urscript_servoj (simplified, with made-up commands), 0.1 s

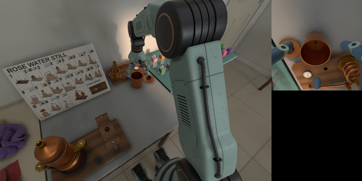R joints 14 24 86 3 60 -60, 509 -122 127, 0 1 -100, 71 70 0, 100, tips 0 -58 147, 51 29 147, -50 29 146. Torso joints 184. Base. Camera 43 170 627, 53 -33 -78, -52 -85 0
servoj([0.2376, 0.4144, 1.4937, 0.0579, 1.0553, -1.0391])
rq_move(75)
set_thumb([0.000, -0.058, 0.147])
set_index([0.051, 0.029, 0.147])
set_middle([-0.050, 0.029, 0.146])
set_torso([0.184])
set_base([0.000, 0.000, 0.0000])

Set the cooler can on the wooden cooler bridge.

servoj([0.2410, 0.4314, 1.4898, 0.0561, 1.0351, -1.0532])
rq_move(73)
set_middle([-0.051, 0.029, 0.146])
set_base([0.000, 0.000, -0.0004])
